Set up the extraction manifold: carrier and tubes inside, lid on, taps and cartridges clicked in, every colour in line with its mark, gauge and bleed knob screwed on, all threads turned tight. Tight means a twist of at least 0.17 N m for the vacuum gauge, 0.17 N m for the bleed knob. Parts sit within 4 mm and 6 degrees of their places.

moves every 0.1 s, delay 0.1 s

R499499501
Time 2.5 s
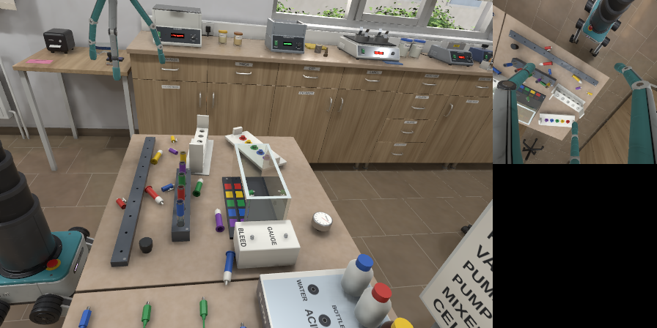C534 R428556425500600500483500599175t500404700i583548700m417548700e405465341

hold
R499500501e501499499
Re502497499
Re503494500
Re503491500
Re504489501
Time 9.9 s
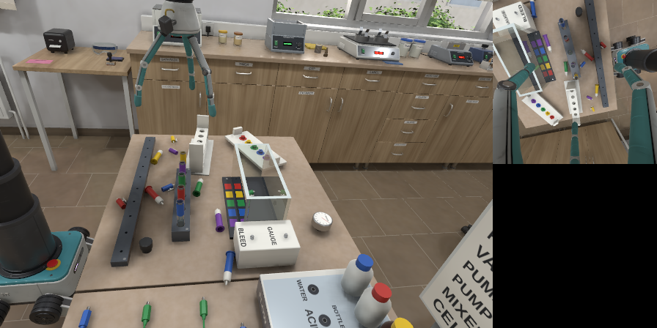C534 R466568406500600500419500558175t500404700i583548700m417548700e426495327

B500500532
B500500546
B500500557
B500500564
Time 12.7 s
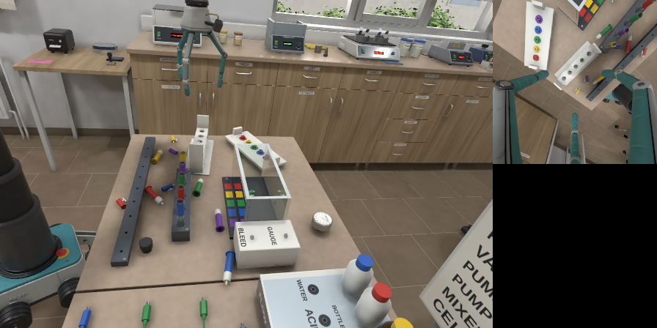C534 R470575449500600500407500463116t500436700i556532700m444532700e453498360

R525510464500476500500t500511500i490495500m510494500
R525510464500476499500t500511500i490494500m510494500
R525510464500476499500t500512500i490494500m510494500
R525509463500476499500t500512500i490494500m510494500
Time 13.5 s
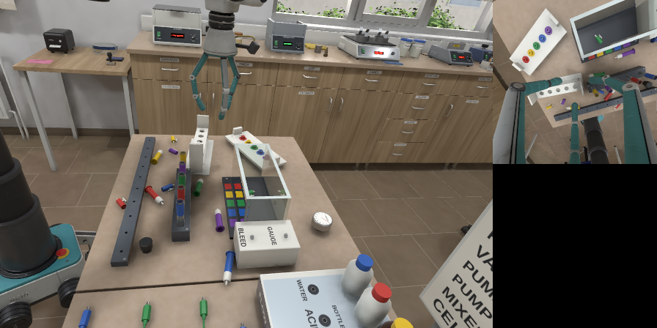C534 R487582426500600501438500422061t500464700i533519700m468518700e449499345

R525509464500476499500t500507498i493496498m507496498
R525509464500476499500t500501500i498499500m502499500
R525510463500476500500t500499500
R525510463500475500500
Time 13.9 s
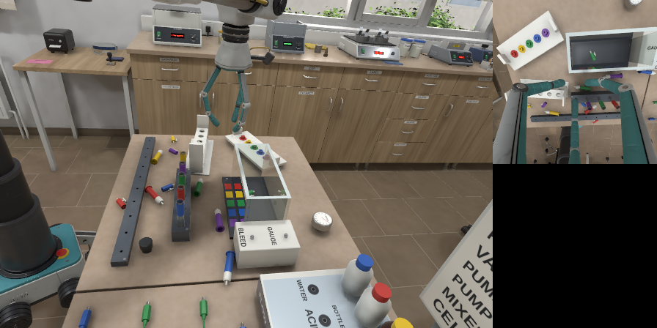C534 R495585414500600501462501408046t500471699i526515699m475515699e447499339

R525510464500476499500
R522511467500478499500
R518513472499482499500
R512513482499488499500
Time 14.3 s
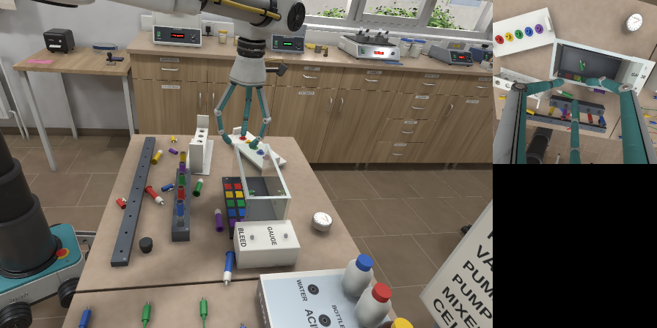C534 R505590400499600501491501400051t500468699i528516700m472516700e445501335

R506513490500493499500
R501510496
R499507499500499500500
hold
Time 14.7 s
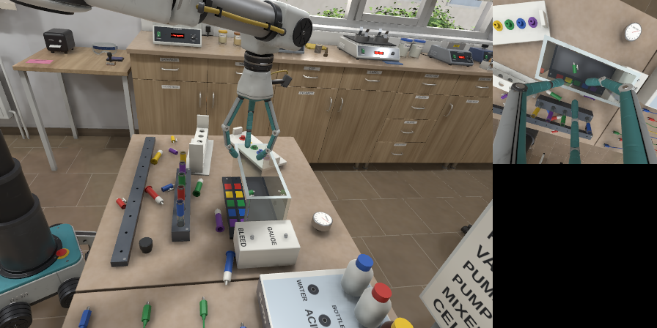C534 R507594397500600500499500400051t500468699i528516700m472516700e444502335

R498501501
R498500501
hold
hold
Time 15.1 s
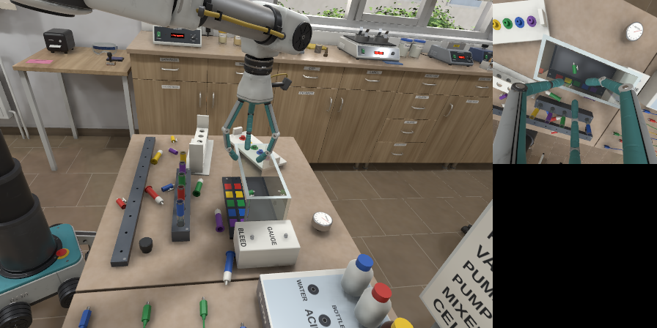C534 R507595397500600500500500400051t500468699i528516700m472516700e445502336

hold
R499507501500498500500t500498500i502501500m498501500
R499517501500495499500
R499531501
R499541501500496499500
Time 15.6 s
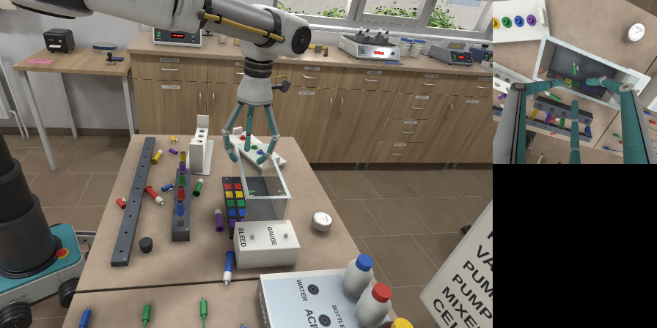C534 R508599397500600500503500400055t500466699i529517700m471517700e445504337

R499547501
R499550500
R498549501
R498545500
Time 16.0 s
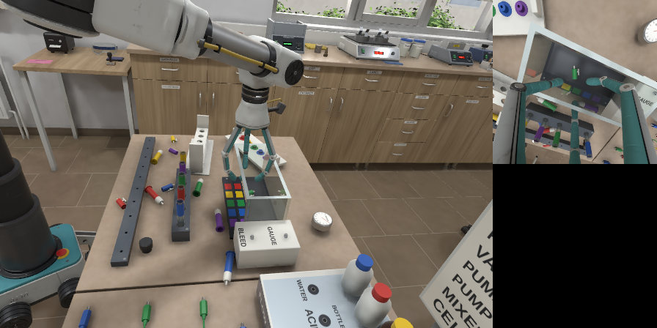C534 R508615397500600500505500400055t500466699i529517700m471517700e446511341

R498535500
R498525500e502512512
R498516501
R498510500
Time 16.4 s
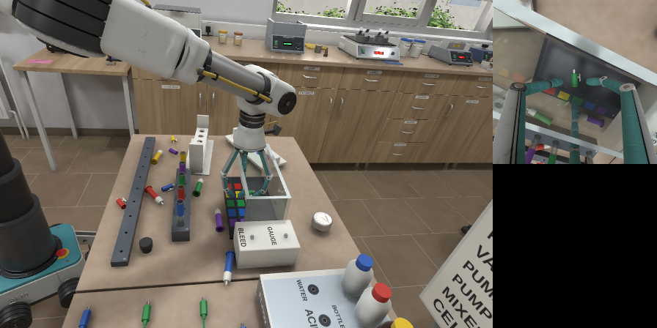C534 R508627397500600500505500400055t500466699i529517700m471517700e446515344

hold
R499501500
hold
Rt500503500i497499500m503499500
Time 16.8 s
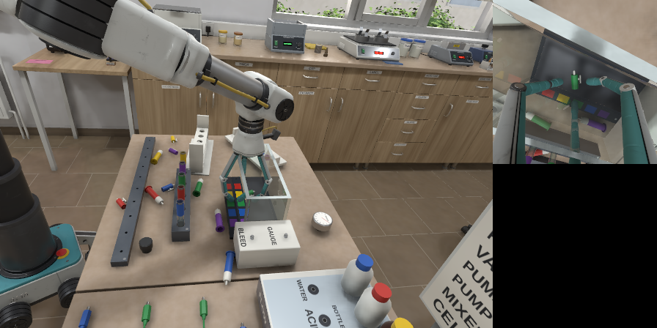C534 R508629397500600500505500400055t500466699i529517700m470517699e446516345

Rt500505500i496498500m504498500
R498500500500500500500
Rt500505500i496497500m504498500
R498500501t500505500i496497500m504498500
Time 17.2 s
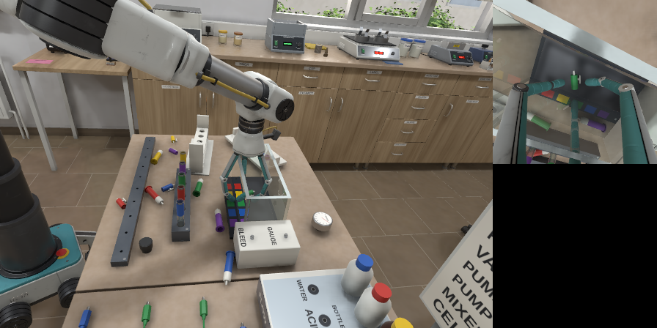C534 R508629397500600500505500400048t500470699i527515699m473515699e446516345

Rt500505500i496498500m504498500
Rt500505500i496498500m504498500
Rt500505500i496498500m500501500
Rt500505500i496498500
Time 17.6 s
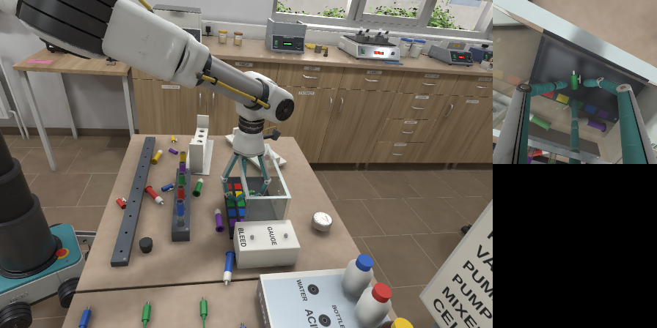C534 R508629397500600500505500400039t500477699i523513699m475514699e446516345

Rt500505500i496498500
Rt500505500i496498500
Rt500505500i496498500
Rt500504500i496498500m499500500
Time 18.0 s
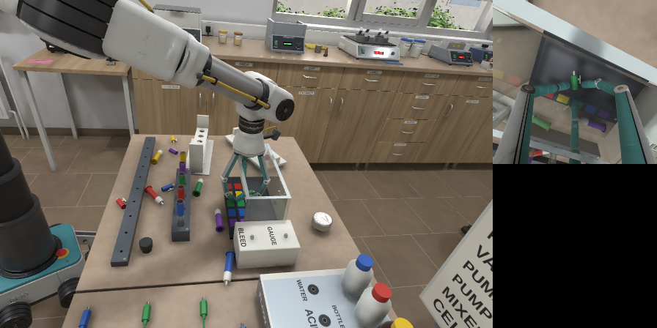C534 R508629397500600500505500400032t500484699i518511699m474515699e446516345

Rt500504500i496498500
Rt500504500i497498500
Rt500504500i497498500
Rt500504500i497498500
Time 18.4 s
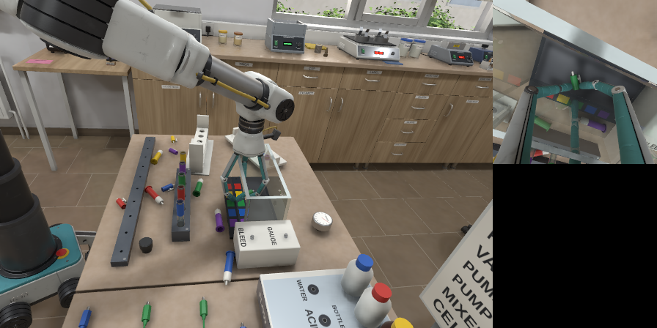C534 R508629397500600500505500400026t500489699i514509699m474515699e446516345

Rt500501499i498498499m503498500
Rt500505498i492495497m508495498
Rt500505498i492494497m509495498
Rt500506498m507497499
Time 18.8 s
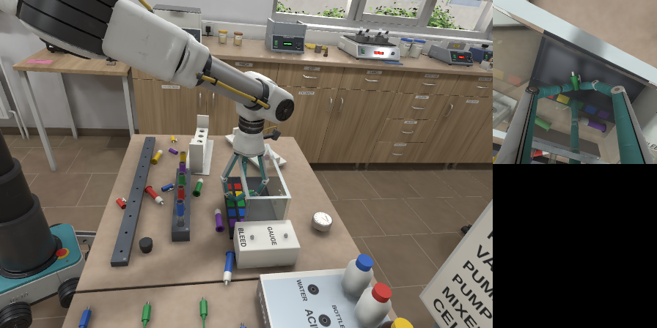C534 R508629397500600500505500400023t500490699i512509699m475514698e446516345

hold
hold
Ri495493498
hold
hold
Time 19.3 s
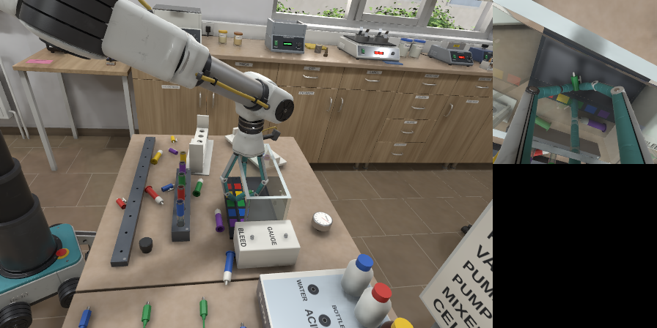C534 R508629397500600500505500400022t500490699i512509699m476513698e446516345

R499491501
R499481501
R499466501i494492497m505499499
R499455500
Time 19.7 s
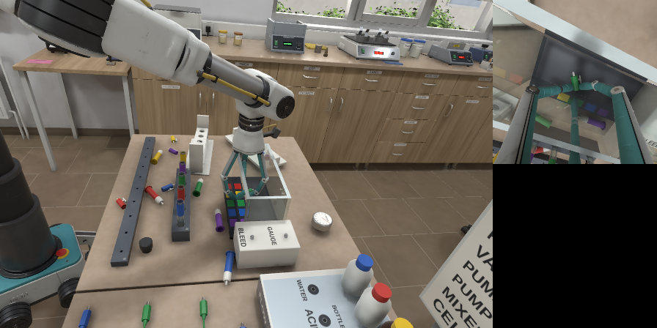C534 R508625397500600500505500400022t500491699i513508699m476513699e446514343

R499448500
R499446500
R500446501
R500449501
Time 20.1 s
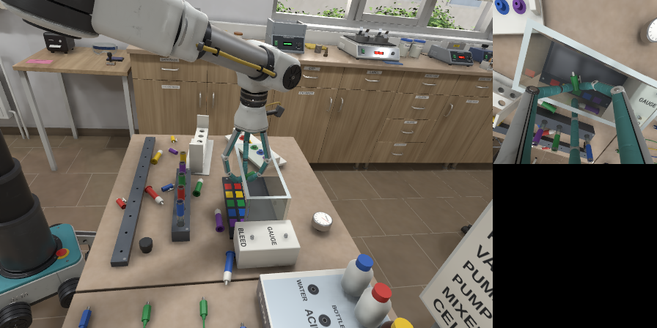C534 R508608397501600500505500400022t500490699i513508699m476513699e445507338

R499456501
R499465500i495491498
R499476500
Ri494493497m502498499
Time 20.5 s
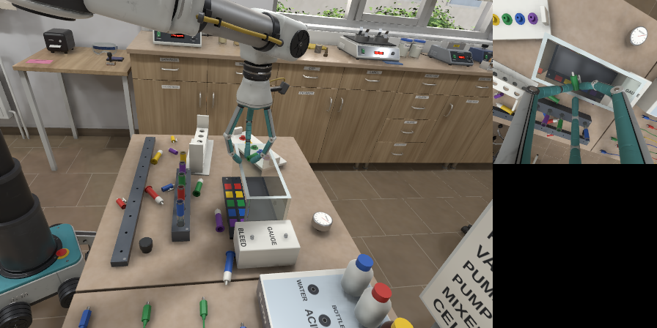C534 R508597397501600500505500400019t500490699i514507699m481512698e445503336

hold
hold
hold
R495492510500508500500
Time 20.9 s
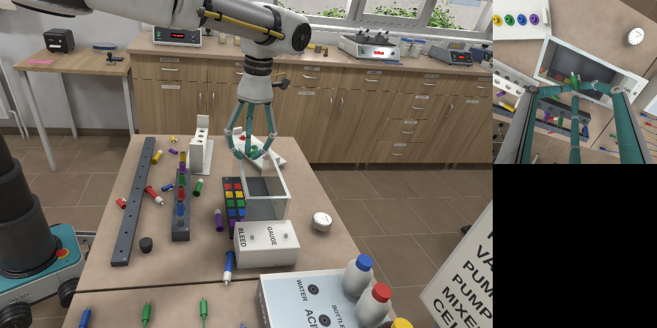C534 R508596397500600500505500400018t500490699i513507699m482511697e445503336

R492486522500517500500
R487480540500530500500
R482478554500539501500e512494528
R479482564500546501500e513497535
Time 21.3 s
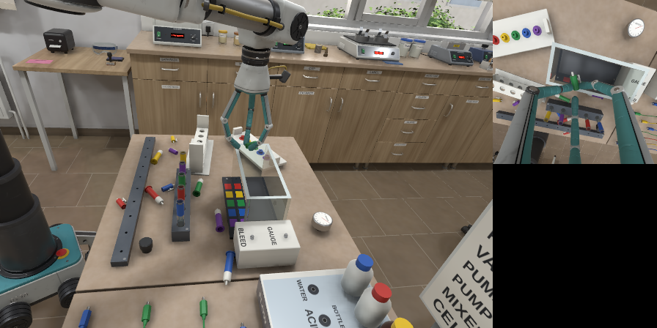C534 R505591408500600501477500403018t500490699i513508699m482511697e447502341

R477491568500548501500e514501542
R478506565500549501500
R480520559500549501500
R483537549500550501500i492494497
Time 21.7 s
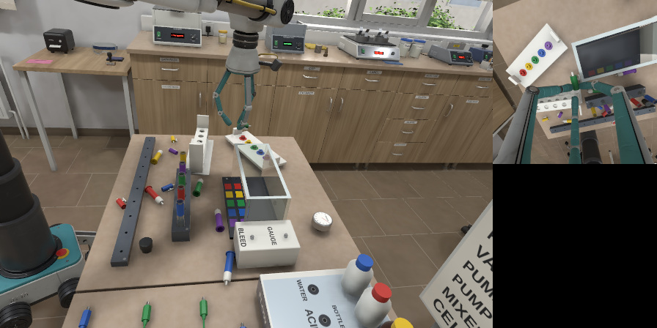C534 R498591430499600501429500430018t500490699i513508699m482511697e452503355

R486549541500550501500
R488561534500550500500
R489567529500548500500
R490566523500543500500
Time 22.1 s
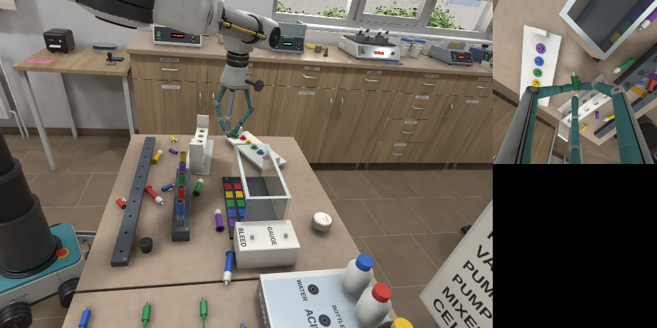C534 R495610442498600501402498479018t500491699i512508699m482511697e452512368

R492560518500535500500
R495545511501523500500
R497531506
R498518502501505499500
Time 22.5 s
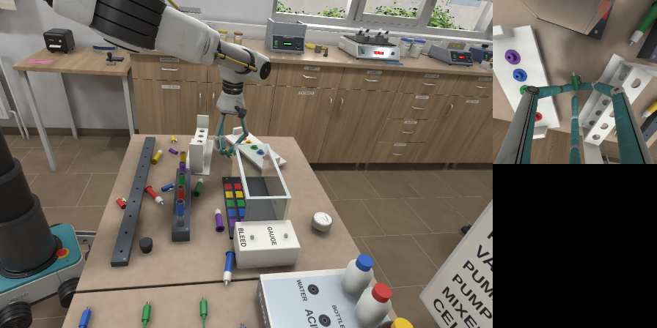C534 R493627447498600501401498511017t500491699i512508699m482511697e450521375

R498511501
hold
hold
hold
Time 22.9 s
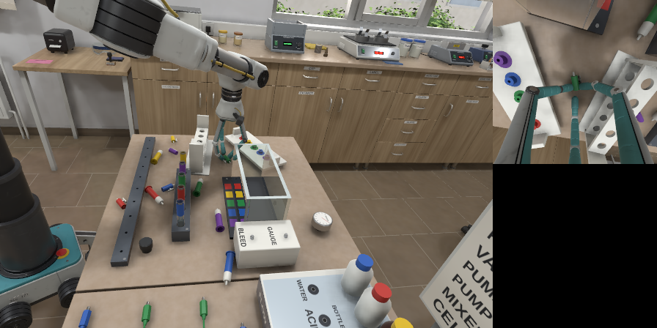C534 R493631447498600502401498513017t500491699i512508699m482511697e450523376

Ri493492497
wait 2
Rt500503499i497496498
Rt500501500i500501500
Rt500499500i501501500m499501500
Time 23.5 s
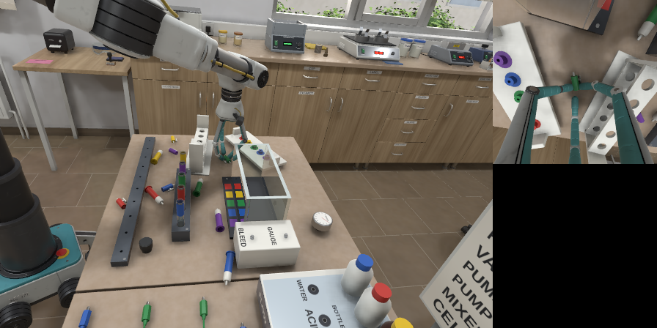C534 R493631447498600502401498512018t500490699i513509699m482511697e450523376

Rt500498500i501500500m498501500
Rt500497500i502500500m497502500
Rt500497500i503501500m497502500
Rt500488500i507503500m492504501
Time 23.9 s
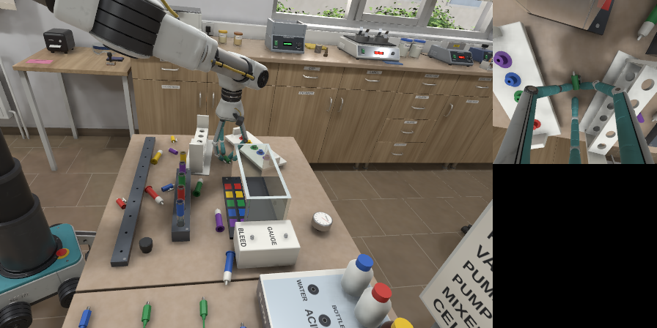C534 R493631447498600502401498512024t500487699i515510699m479513697e450523376

Rt500488501m493503502
Ri505502501m496502502
Rt500497500m500500501
R498493500m502499500
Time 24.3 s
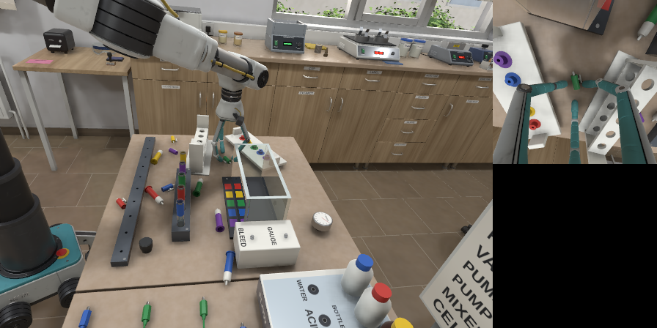C534 R493631447498600502401498512041t500475700i522513700m473516699e450523376

R498483500t500499500m503498500
R494465500499498500500m504498500
R486444502499494499500
R479432503499491499500e508465481
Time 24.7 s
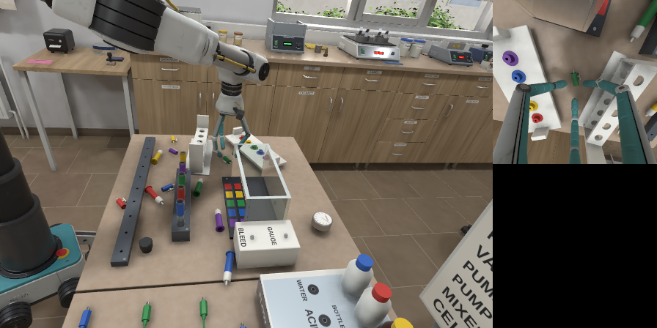C534 R492621448499600502401499510039t500474699i522513700m477513699e451518373

R477430503499490499500
R479440502498491500500
R483453501498492500500
R488468501
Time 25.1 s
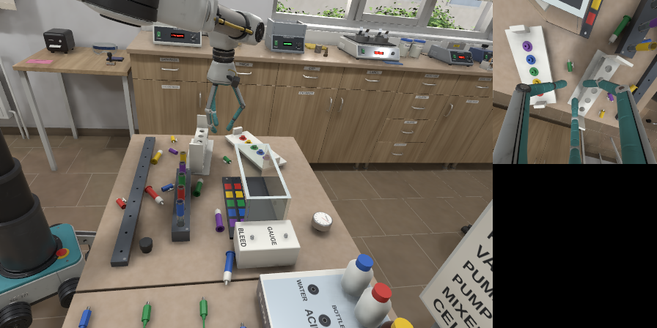C534 R486601448500600500400500500039t500474699i522513700m477513699e453508367

R492482501
R496491501
hold
R498498500500499500500
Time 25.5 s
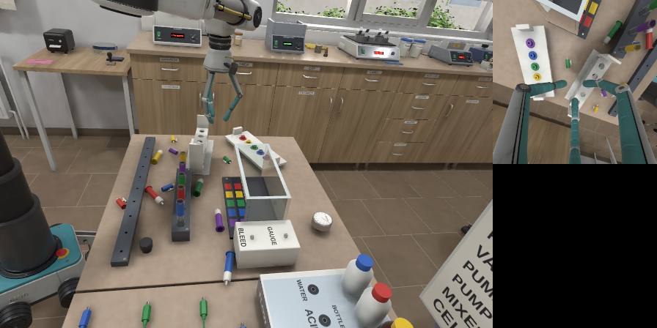C534 R484597449500600500400500497039t500474699i522513700m477513699e453506367

hold
hold
R499498500500500500500
Rt500499500i501500499
Rt500485502i513507501m488507502
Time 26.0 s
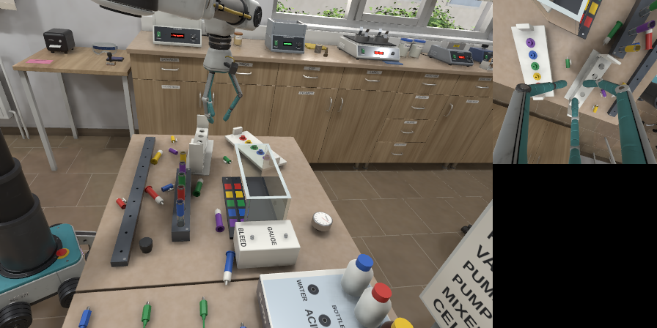C534 R484596448500600500400500497039t500474699i522513700m477513699e453506367

Rt500452502i542524501m459523502
Rt500425492i568539491m433539491
Rt500425482i569539481m431540481
R498499500t500451482i545526481m455526481
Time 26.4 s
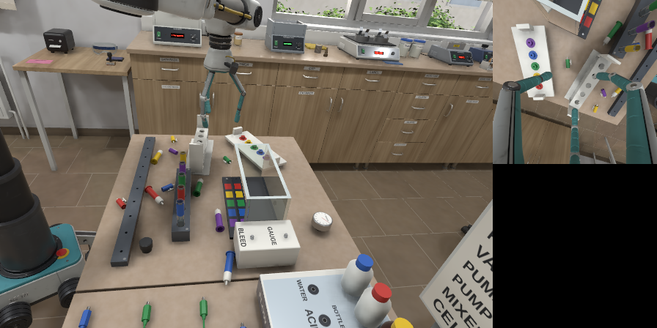C534 R484596448500600500400500497165t500410697i576544698m424544698e453506367

hold
hold
hold
R499500500t500503501i497498501m502499501
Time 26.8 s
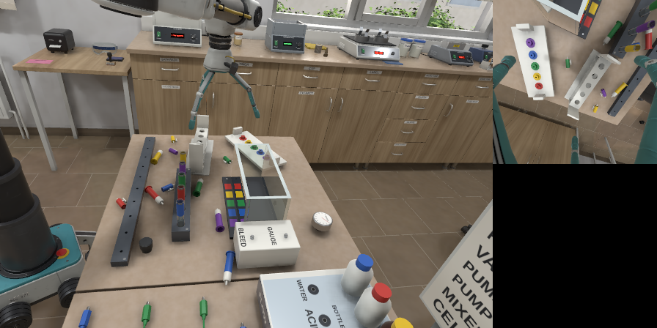C534 R484596448500600500400500497175t500376683i608562682m393562682e453506367

R499501500t500509504i492495505m508496505
R498504500t500513507i489494508m511494508
R498505500t500512508i490494508m509495507
R498506500t500510508i490495508m508495507
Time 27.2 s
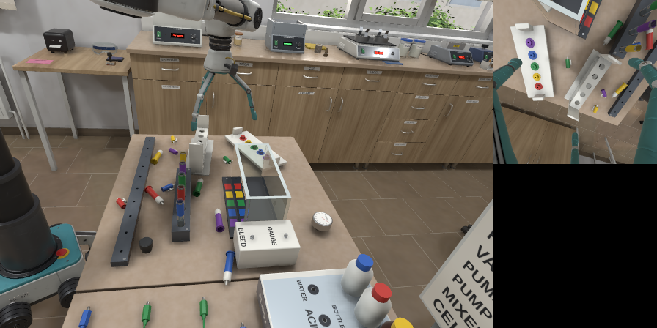C534 R484598448500600500400500497175t500389690i597556690m403557690e453506367

R499506501t500512508i489494509m510494508
R499506501t500512507i489494508m512493508
R499506501t500508504i494496504m506496504
R498506500t500502501i496498501m503498501
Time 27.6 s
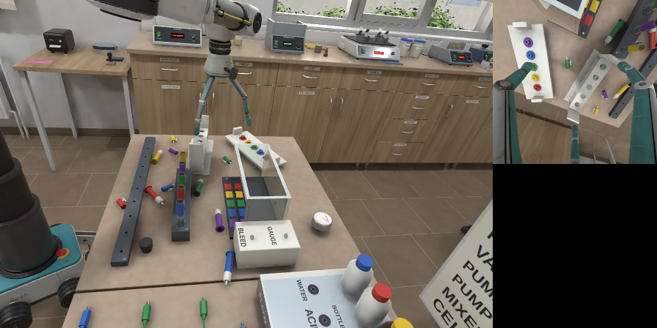C534 R484600449500600500400500497175t500403699i585549699m414550698e453507367

R498507500t500501500i498499500m502498501
R498509500
R498512500
R498516500i500500501m501500501
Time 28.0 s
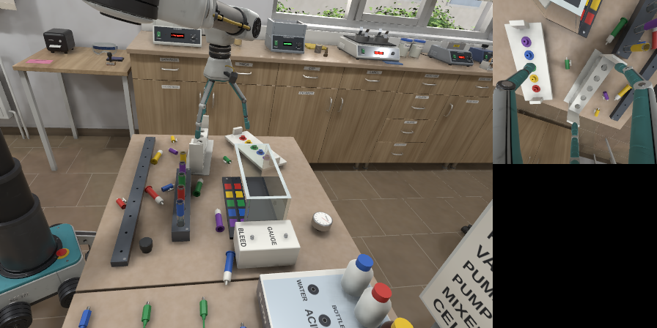C534 R484604448500600500400500497175t500404699i583548699m416548699e453509368

R498518500
R499516500
R499512500t500497499i502501499m498501499
R499507500t500492495i507504495m493504495
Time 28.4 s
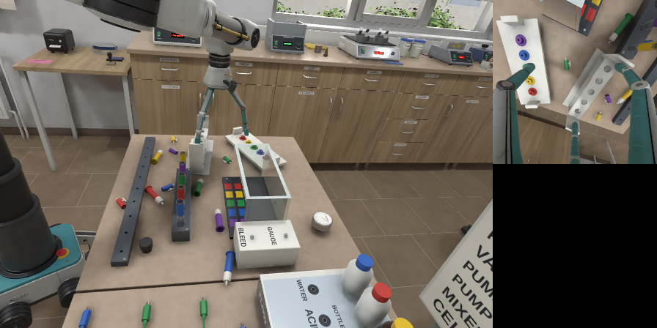C534 R484609448500600500400500497175t500403699i584549700m416548699e453512369

Rt500487491i512506491m488507491
Rt500485490i513507489m487508489
Ri513507490m487507490
Ri516507490m484506490
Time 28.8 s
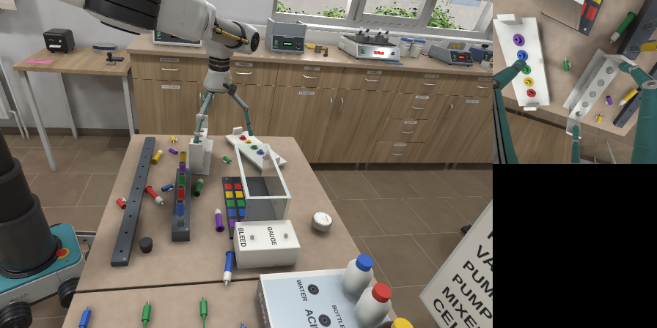C534 R484611448500600500400500497175t500387688i587554693m413554693e452512369

R498497500i518506490m482505490
R498494500i521506490m480505490
R498488500i523505489m477506489
R498476500i525506488m475506489
